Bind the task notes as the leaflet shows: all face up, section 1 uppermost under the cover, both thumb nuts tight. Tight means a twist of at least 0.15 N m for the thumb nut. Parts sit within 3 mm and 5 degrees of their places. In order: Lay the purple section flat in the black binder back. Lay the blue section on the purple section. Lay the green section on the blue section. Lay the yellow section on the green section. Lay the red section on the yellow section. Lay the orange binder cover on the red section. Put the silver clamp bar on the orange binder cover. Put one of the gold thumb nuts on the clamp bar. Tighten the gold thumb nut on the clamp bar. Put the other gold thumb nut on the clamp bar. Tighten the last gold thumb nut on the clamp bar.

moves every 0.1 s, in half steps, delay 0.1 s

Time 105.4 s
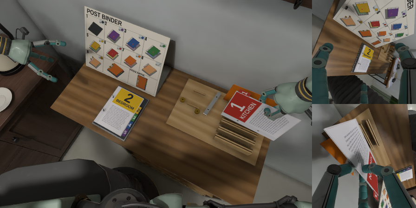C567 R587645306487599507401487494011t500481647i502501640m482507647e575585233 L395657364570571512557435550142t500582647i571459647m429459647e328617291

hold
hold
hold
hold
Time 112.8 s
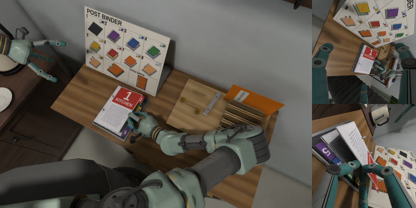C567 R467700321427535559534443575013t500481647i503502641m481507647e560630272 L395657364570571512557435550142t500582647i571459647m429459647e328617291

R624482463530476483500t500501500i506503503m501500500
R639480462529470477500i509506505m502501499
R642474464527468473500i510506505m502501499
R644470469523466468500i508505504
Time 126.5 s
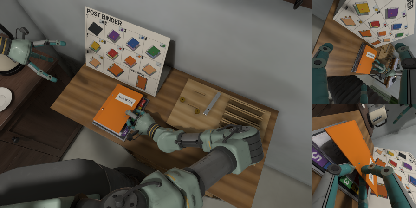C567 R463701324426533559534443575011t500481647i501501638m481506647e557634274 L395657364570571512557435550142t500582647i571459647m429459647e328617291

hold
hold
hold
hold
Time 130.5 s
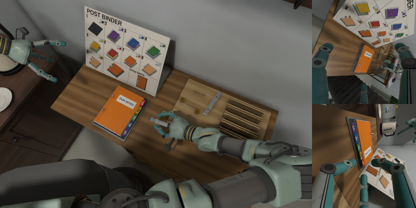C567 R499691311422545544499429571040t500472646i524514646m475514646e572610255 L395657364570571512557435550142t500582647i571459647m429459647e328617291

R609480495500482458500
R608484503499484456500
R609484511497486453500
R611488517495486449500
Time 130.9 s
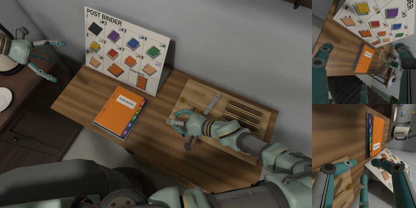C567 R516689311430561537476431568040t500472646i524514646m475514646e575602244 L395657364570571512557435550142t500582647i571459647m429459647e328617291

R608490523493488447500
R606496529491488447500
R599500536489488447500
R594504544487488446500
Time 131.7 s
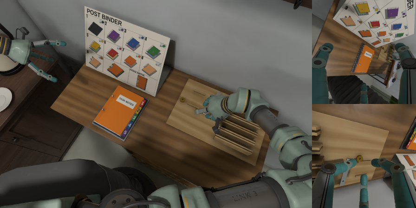C567 R548690323469593521436463567040t500472646i524514646m475514646e574600248 L395657364569571512557435550142t500582647i571459647m429459647e328617291

R560534577477482453500
R552542584472480455500
R540542584472480461500
R524530561479484472500
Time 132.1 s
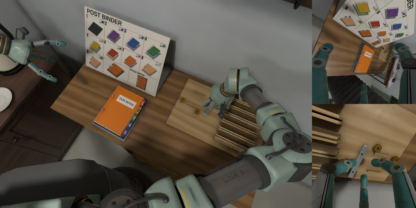C567 R558697335491599507424488564040t500472646i524514646m475514646e570608263 L395657364569571512557435550142t500582647i571459647m429459647e328617291

R511516533
hold
hold
hold
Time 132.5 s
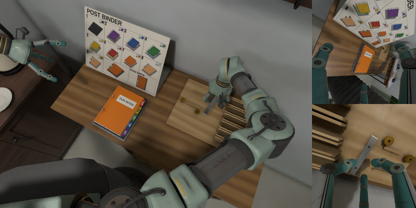C567 R561700341500600500420500560040t500472646i524514646m475514646e563613275 L395657364570571512557435550142t500582647i571459647m429459647e328617290

hold
hold
hold
R496496500
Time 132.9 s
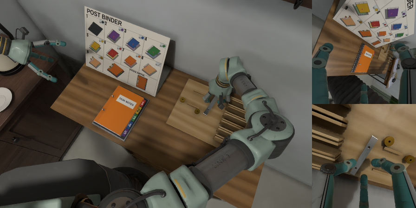C567 R561700341500600500420500560040t500472646i524514646m475514646e563613276 L395657364570571512557435550142t500582647i571459647m429459647e328617290

hold
R496496498
R496496498
hold
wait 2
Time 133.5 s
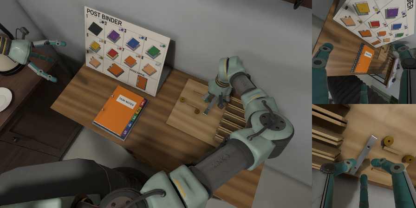C567 R560700341500600500420500560040t500472646i524514646m475514646e563613276 L395657364570571512557435550142t500582647i571459647m429459647e328617290

R498518496
R500538496
R500548496
R500544498
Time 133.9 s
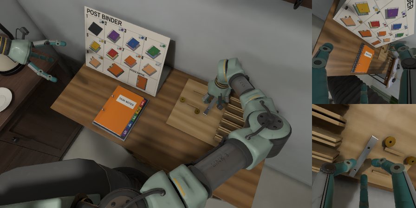C567 R561702341500600500420500560040t500472646i524514646m475514646e562614276 L395657364570571512557435550142t500582647i571459647m429459647e328617290

R498534498
R498524498
R498514496
hold
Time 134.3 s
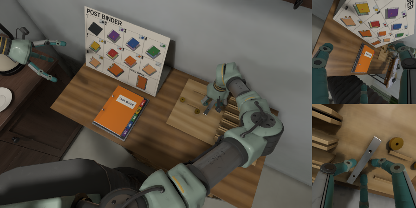C567 R561709341500600500420500560040t500472646i524514646m475514646e561618278 L395657364570571512557435550142t500582647i571459647m429459647e328617290

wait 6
R498496496
hold
hold
Rt500505500i496498500m504498500
R498494498
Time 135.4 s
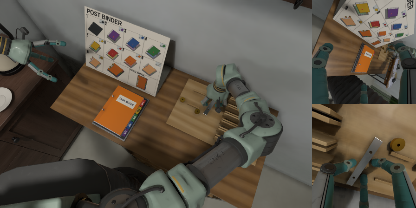C567 R561710341500600500420500560040t500472646i524514646m475514646e560618278 L395657364570571512557435550142t500582647i571459647m429459647e328617290

Rt500505500i496498500m504498500
Rt500505500i496498500m504498500
Rt500505500i496498500m504498500
Rt500505500i496498500m504498500
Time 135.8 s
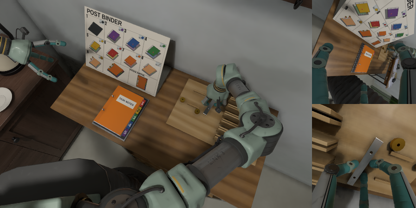C567 R561710341500600500420500560028t500479647i519511647m480511647e560618278 L395657364570571512557435550142t500582647i571459647m429459647e328617290

Rt500499500i496497500m504497500
Rt500499500i496497500m504497500
Ri495496500m505497500
Ri495496500m505497500
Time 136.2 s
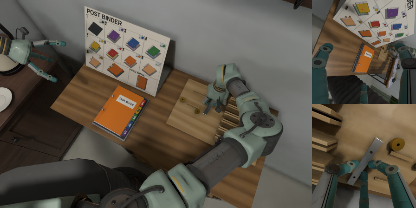C567 R561710341500600500420500560023t500478647i515510647m484509647e560618278 L395657364570571512557435550142t500582647i571459647m429459647e328617290

Ri495496499m505497499
Ri494496499m505496499
Ri494496499m505496499
Rt500502499i495496499m505496500
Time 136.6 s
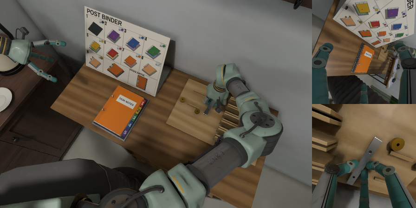C567 R561710341500600500420500560017t500477648i510507647m489507647e560618278 L395657364570571512557435550142t500582647i571459647m429459647e328617290

Ri495495499m505496500
Ri495495499m505496499
Rt500507497i494495496m506495496
Rt500517493i484489488m516489488
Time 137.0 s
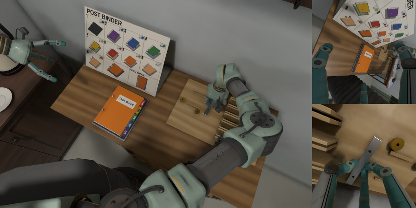C567 R561710341500600500420500560013t500476648i507506648m492506648e560618278 L395657364570571512557435550142t500582647i571459647m429459647e328617290

Rt500525488i475484478m525484478
Rt500524488
Rt500515492i480488484m520488484
Rt500516492i479487483m521488483
Ri478487482m522487482
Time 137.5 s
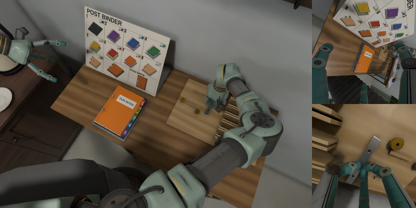C567 R561709341500600500420500560004t500483645i505503646m495504646e560618278 L395657364570571512557435550142t500582647i571459647m429459647e328617290

Rt500517491i477486481m523486481
Rt500518490i477486480m524486480
Rt500519490i476485479m524485479
Rt500520489i475485478m525485478
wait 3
R498492496
R496480496
R492456497
R480434496500498498500
R444432492501492488500
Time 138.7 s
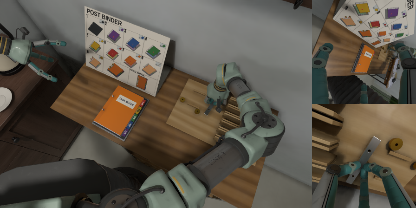C567 R561708341500600500420500560004t500483645i505504646m495504646e561617277 L395657364569571512557435550142t500582647i571459647m429459647e328617291

R403444488500484478500e499472512
R367460486501478472500e485482533
R351470487499476470500
R344476488499478472500
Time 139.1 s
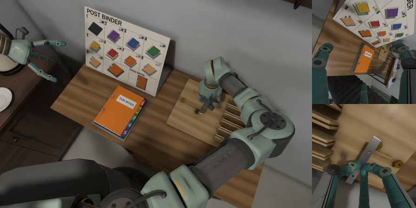C567 R552699340507600500417506556004t500483645i505504645m495504646e562612277 L395657364570571512557435550142t500582647i571459647m429459647e328617290

R342478490499480472500
R344480492500482476500
R344482494500484478500
R344484496500486484500
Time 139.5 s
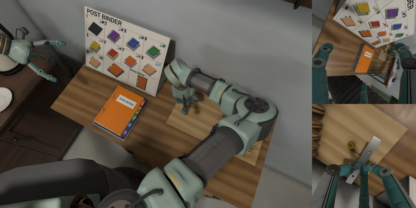C567 R526696338524597502413521544004t500482645i505504646m495504646e555612287 L395657364570571512557435550142t500582647i571459647m429459647e328617290

R343486498497488488500
R343488502e386510595
R345490506496496498500
R346492508498500504500
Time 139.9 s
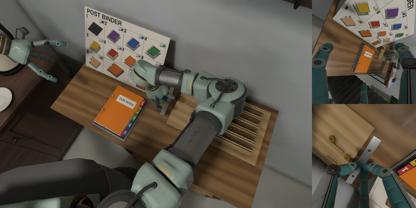C567 R502694338531595503412528538004t500482645i505504646m495504646e540614301 L395657364569571512557435550142t500582647i571459647m429459647e328617290

R346494510497502508500
R346496508497506514500
R346496508498508520500
R349496507499510526500
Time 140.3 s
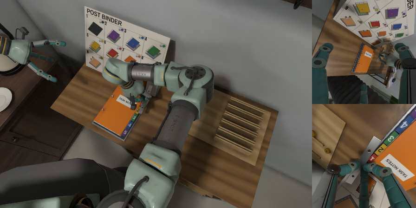C567 R477693339529596502411526538004t500482645i505504646m495504646e523617312 L394657364570571512557435550142t500582647i571459647m429459647e328617290

R351496507501512530500
R351496503501512534500
R355498499502512534500
R384510496501510530500
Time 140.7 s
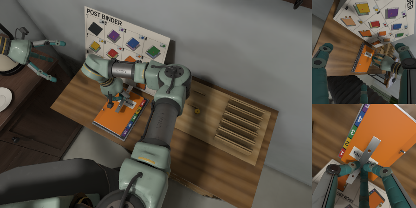C567 R456693340517599500411515543004t500482645i505504646m495504646e510622315 L394657364570571512557435550142t500582647i571459647m429459647e328617290

R418522496502508522500
R456520497
hold
hold
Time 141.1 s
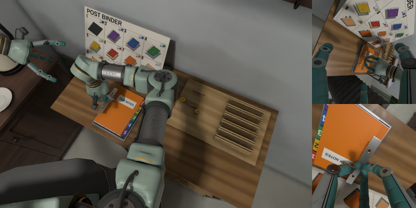C567 R438695340502600499412502548004t500482645i505504646m495504646e502629315 L394657364570571512557435550142t500582647i571459647m429459647e328617290

hold
R500498498
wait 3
R502498496
R504498496
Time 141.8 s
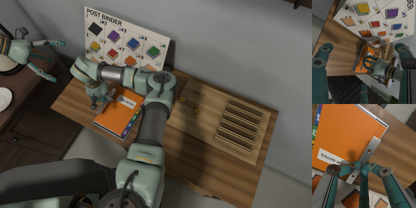C567 R436696340500600500412500548004t500482645i505504646m495504646e502630315 L394657364570571512557435550142t500582647i571459647m429459647e328617290

hold
R504498498
hold
hold
R498504502498500498500
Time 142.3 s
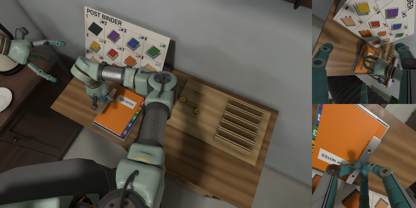C567 R437697340500600500412500548004t500482645i505504646m495504646e502630315 L394657364570571512557435550142t500582647i571459647m429459647e328617290

R496512504498500496500
R496516504
R498514502498500496500
R500514502
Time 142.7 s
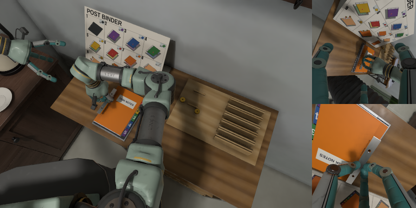C567 R436699341502600499412502548004t500482645i505504646m495504646e500630315 L394657364570571512557435550142t500582647i571459647m429459647e328617290

R500514500
R500516498
R500518498
R500518498
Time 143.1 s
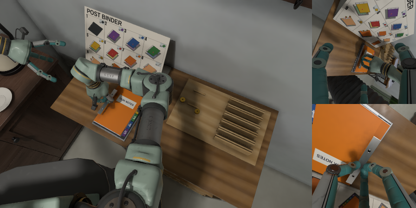C567 R436701341503600498412503548004t500482645i505504646m495504646e499632315 L394657364570571512557435550142t500582647i571459647m429459647e328617290

R500518498
R502512496
R502510496
hold
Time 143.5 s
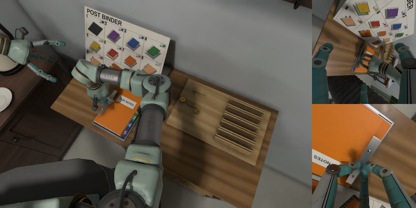C567 R436703341503600499412503548004t500482645i505503645m495503645e498633314 L394657364570571512557435550142t500582647i571459647m429459647e328617290

hold
hold
R503510494
hold
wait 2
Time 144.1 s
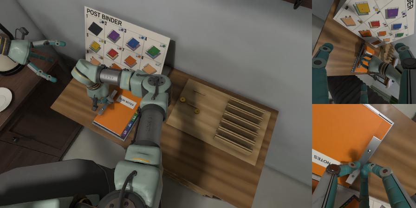C567 R436704341503600498412504548004t500482646i505503645m495503645e498633314 L394657364570571512557435550142t500582647i571459647m429459647e328617291

hold
hold
Rt500519490i478487481m522487481
Rt500508495i493495492m507495492
Rt500497500i511506500m490506500
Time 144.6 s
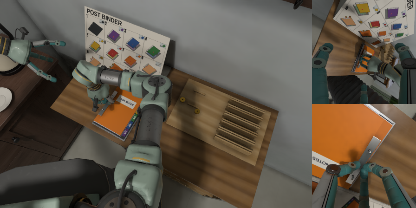C567 R436705341503600499412503548004t500482645i505504645m495504645e498634314 L394657364570571512557435550142t500582647i571459647m429459647e328617290

Rt500492502i518509502m483509502
Rt500491502
Rt500490503
Rt500492501
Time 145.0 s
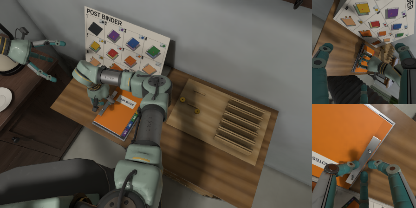C567 R436705341503600498412503548027t500478646i519511646m482511646e498634314 L394657364570571512557435550142t500582647i571459647m429459647e328617290

Rt500498500i501501500
Rt500502500
Rt500503500
R500496498
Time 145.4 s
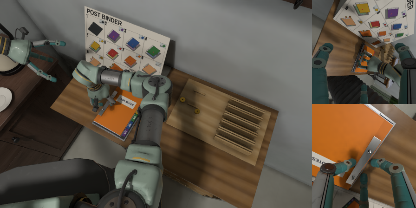C567 R436705341503600498412503548037t500471647i522513647m478513647e498634314 L394657364570571512557435550142t500582647i571459647m429459647e328617290

hold
R500492498
R500488498
R502470498
R502446498
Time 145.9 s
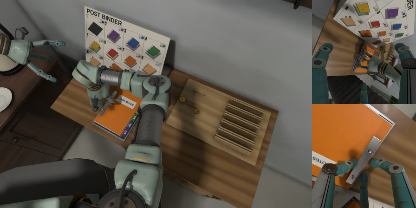C567 R436704341503600498412503548036t500474647i522513647m478513647e498634314 L394657364570571512557435550142t500582647i571459647m429459647e328617290

R518434500500484500500
R544438503500458500500
R574456508500430500500
R596474508498410502500
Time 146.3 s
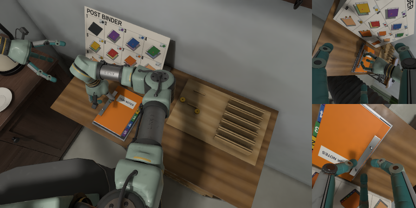C567 R438696341503600499409503542036t500474647i522513647m478513647e501628316 L394657364570571512557435550142t500582647i571459647m429459647e328617290

R606486507498402502500
R610492503498398502500
R613496499498396500500
R615498496498394500500
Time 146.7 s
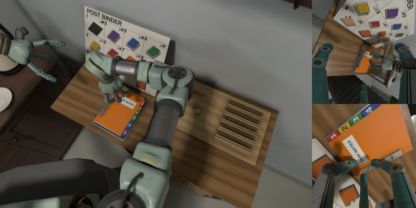C567 R453693343503600500400503493036t500474647i522513647m478513647e515621314 L394657364570571512557435550142t500582647i571459647m429459647e328617290

R617500492498394500500
R620500488498396500500
R622502482498396500500
R625502479498396500500e584462450
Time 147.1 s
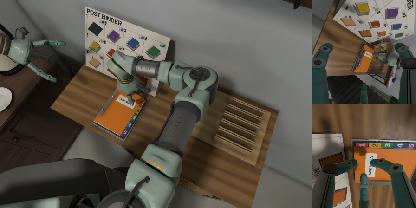C567 R471693343503600500420502440036t500474647i522513647m478513647e529615309 L394657364570571512557435550142t500582647i571459647m429459647e328617290

R627506475498394500500
R630508471498394502500
R632510467498396502500
R634510466498396502500
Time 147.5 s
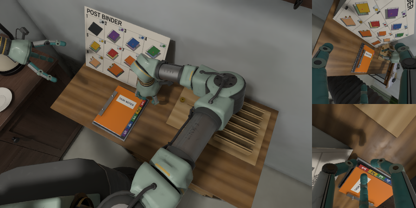C567 R491695340502600501464501407036t500474647i522513647m478513647e543610300 L394657364570571512557435550142t500582647i571459647m429459647e328617290

R637512462500396500500
R637514462500394500500
R636514464500394500500
R634514466498394500500
